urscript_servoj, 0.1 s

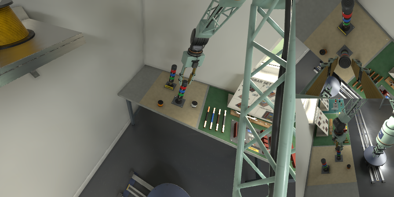R joints -23 44 94 0 42 -14, 796 320 259, 0 0 -100, 60 -80 0, 60. Torso joints 230. Camera 47 247 873, 56 31 -77, 48 -87 0
servoj([-0.3977, 0.7622, 1.6423, -0.0056, 0.7379, -0.2455])
rq_move(168)
set_torso([0.230])

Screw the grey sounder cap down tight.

servoj([-0.3977, 0.7619, 1.6431, -0.0059, 0.7362, -0.5938])
